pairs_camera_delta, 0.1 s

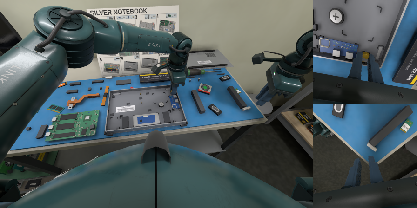R 372 -16 452, 0 62 78, 39 -72 58, 17. L 76 -63 571, 0 62 79, -14 -78 61, 13. Base. Head 0 52. Camera 442, 0 -62 -78

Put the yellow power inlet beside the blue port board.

R: position x=+0 y=-1 z=+0 | L: position x=+0 y=+1 z=+2 grip=+15 | base forward=+0 left=+0 turn_left=+0.0
